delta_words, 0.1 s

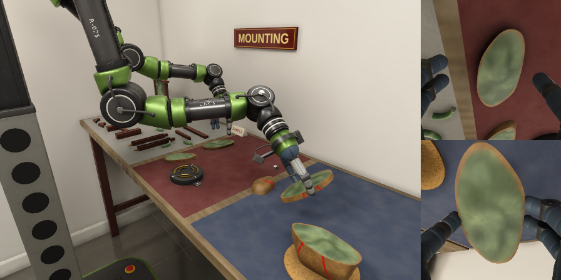R 225 376 608, 46 88 -14, -1 17 99, 63, tips 0 -40 145, 12 41 146, -12 40 146. L 35 410 1131, 0 100 -6, 49 -5 -87, 92, tips 0 55 145, 12 -54 147, -12 -54 147. Base. Camera 480, -1 38 93, 100 4 0

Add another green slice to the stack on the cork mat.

R right 11 down 2 near 22 tipaway 4 cw 11 tipleft 4 close 15t500524495i500480497m500480497 L right 0 open 1t500500500i500500500m500499500 B500500500
